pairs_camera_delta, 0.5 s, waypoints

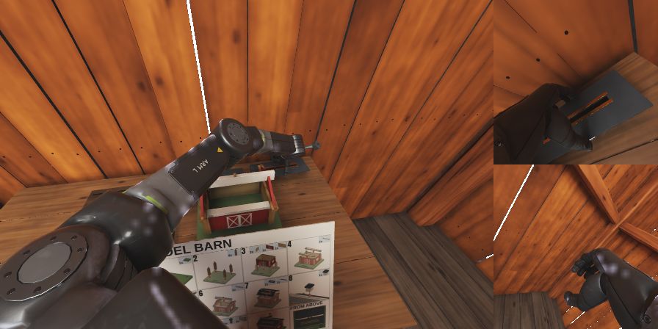R 540 77 125, 22 33 92, 36 -90 24, 40, tips 15 20 124, 21 74 125, 4 74 125, -12 75 122, -27 77 109. L 161 10 868, 1 74 67, 21 66 -72, 89, tips 15 3 125, 25 -101 126, 1 -101 126, -10 -40 66, -22 -39 60. Base. Head 35 42. Camera 1436, -1 -74 -67

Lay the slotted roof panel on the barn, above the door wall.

R: position x=+0 y=+0 z=+0 rotation rx=+0.0 ry=+0.1 rz=+0.0 grip=+1 thumb thumb_x=+0 thumb_y=+0 thumb_z=+0 index index_x=+0 index_y=-1 index_z=+0 middle middle_x=+0 middle_y=+0 middle_z=+0 ring ring_x=+0 ring_y=+0 ring_z=+0 little little_x=+0 little_y=+0 little_z=+0 | L: position x=-13 y=-98 z=-112 rotation rx=-2.3 ry=+8.2 rz=+7.7 grip=-15 thumb thumb_x=+0 thumb_y=-22 thumb_z=+1 index index_x=+1 index_y=+10 index_z=+2 middle middle_x=+0 middle_y=+10 middle_z=+0 ring ring_x=+0 ring_y=+0 ring_z=+0 little little_x=+1 little_y=+0 little_z=-1 | base forward=+0 left=+0 turn_left=+0.0 | head pan=-0.2 tilt=+0.1
